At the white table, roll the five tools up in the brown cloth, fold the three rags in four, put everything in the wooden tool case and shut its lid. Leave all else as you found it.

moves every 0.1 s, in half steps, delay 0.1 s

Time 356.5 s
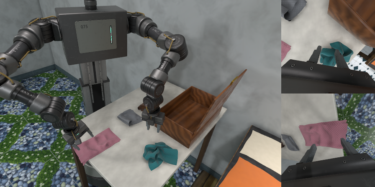C535 R433686402525593527435537434080e368584386 L523678420509599509593495464045e544575455

R466498469525500477500
R467504470527500475503
R466508469527500475500
R469512471525500474504
R474512475524500475500
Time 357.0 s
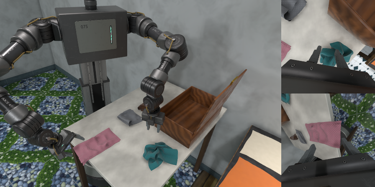C535 R425686394543578545445563444090e355588389 L523678420509599509593495464045e544575455

R481514483521500479500
R488518489518500483500
R495524494515500487500
R495528496511502488500
R497528498510500490500
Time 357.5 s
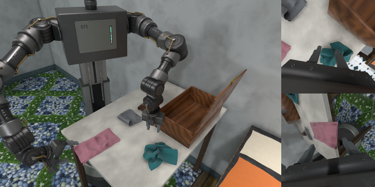C535 R421692390555561557457579457090e357598391 L523679420509599509593495464045e544575455

R497526498508500493500
R498522499506500495500
hold
R500504500501500498500
hold
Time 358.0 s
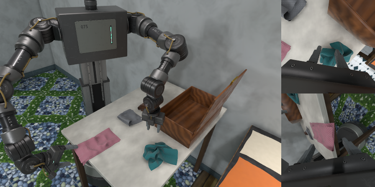C535 R420696390558556559461583460090e361604393 L523679420509599509593495464045e544575455

hold
R500502503500500500493
R505512504
R508524506500500500486
R510532507
R510534510500500500494
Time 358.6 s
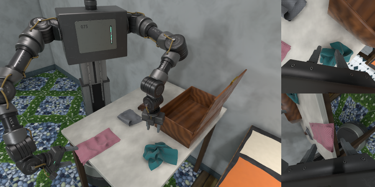C535 R421699391558556560461583460076e364607394 L523679420509599509593495464045e544575455

R512530514
R513524515
R517514518
R520508520497500500500
R525502524
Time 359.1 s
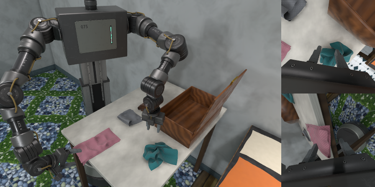C535 R424705394558555560461583461070e367611395 L523679420509599509593495464045e544575455

R525500527
R523500523
R517500518
R510494510
R504488505
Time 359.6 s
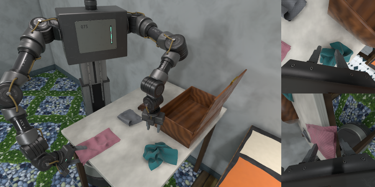C535 R430705399558556559461583460070e366611396 L523679420509599509593495464045e544575455

R500478500
R500470500
R500464500
R500462500
R502464501
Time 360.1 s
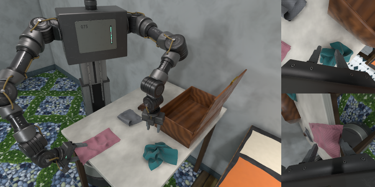C535 R430700399558556559461583459070e362608394 L523679420509599509593495464045e544575455

R500470500
R504482505
R507490508
R512494511
R515494517
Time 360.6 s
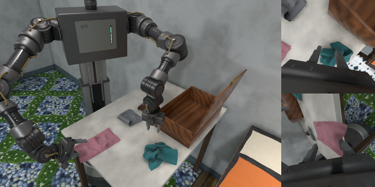C535 R431694400558556559461583460070e359604393 L523679420509599509593495464045e544575455

R515496517
R512496514
R508498509
hold
hold
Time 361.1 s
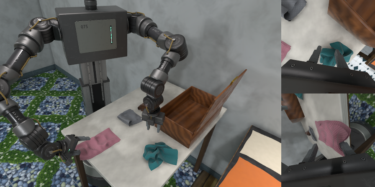C535 R434693404558556559461583460070e359604393 L523679420509599509593495464045e544575455

hold
hold
R497504498500500500486
R494508495503500500472
R492512494
R493514492500500500464
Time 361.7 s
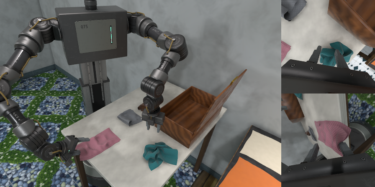C535 R433694403558555560461583461049e360605393 L523679420509599509593495464045e544575455

R495516494
R494514495500500500479
R494514495
R493514492500500500486
R495512494
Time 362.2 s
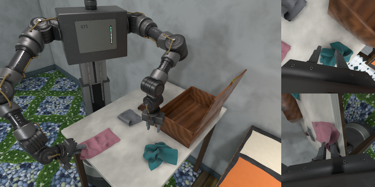C535 R432698401558556560461583460003e362607394 L523678420509599509593495464045e544575455

R495508494
hold
hold
hold
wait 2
R502490504495500504500
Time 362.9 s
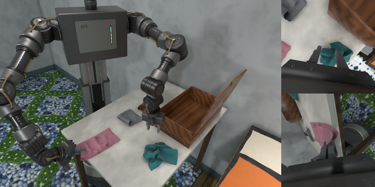C535 R431699400558556560461583460003e362607394 L523679420509599509593495464045e544575455

R504480505491500508500
R506470505486500512500
R507466508485500513500
R508464509483500515500e485450483
R510466510482500517500e492450484
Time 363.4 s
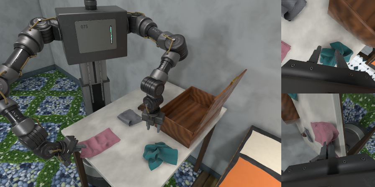C535 R432694401554564555456577454003e358601392 L523679420509599509593495464045e544575455

R513470513483500519500e504458485
R518470516480500520500
R523472520477498523500
R526472522476498525500
R527478523475500526500
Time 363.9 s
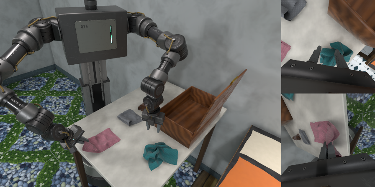C535 R436686405540582541443557441003e361589388 L523678420509599509593495464045e544575455

R528484526473500525500
R529492527473500525500
R529498527473498525500
R532500527473498525500
R534500528473498525500
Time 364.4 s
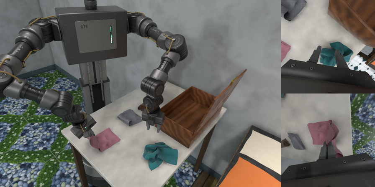C535 R443683411523594524434533432003e375585385 L523679420509599509593495464045e544575455

R534500528473498525500
R533502530473498525500
R531506529473498522500
R531510529473498522500
R529518527474498521500
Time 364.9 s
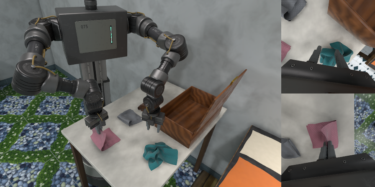C535 R452684419501600500432501427003e411583391 L523679420509599509593495464045e544575455

R529524527474498518500
R528528526476498515500
R525528524477498513500
R521528521480500510500e575522560
R518530519484500508500
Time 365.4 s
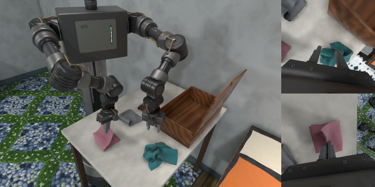C535 R458690425487597480434476428003e434589406 L523679420509599509593495464045e544575455

R518530516487500507500
R516530515488500506500
R513528515489500504500
R510522510492500504500
R505512506
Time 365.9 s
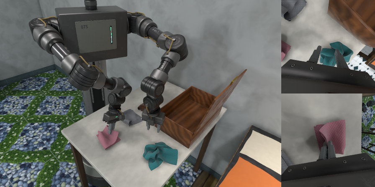C535 R462697428482594470436466431003e442594415 L523679420509599509593495464045e544575455

hold
hold
hold
hold
R502500501501498498512
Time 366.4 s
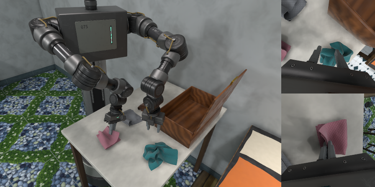C535 R463698429481593469436464432003e444596417 L523679420509599509593495464045e544575455

R505500504504498495521
R508500506508498493500
R510500510510500490500
R512502514510500490500
R513502515510500490500
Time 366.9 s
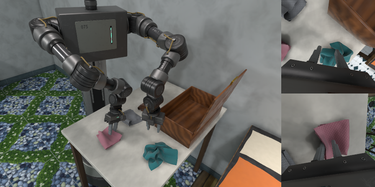C535 R464698430486595473435470430024e442596415 L523679420509599509593495464045e544575455

R517504518509498492500
R518504519509500492500
R520504520509500492500
R518504519509500492500
R517504521509500492500
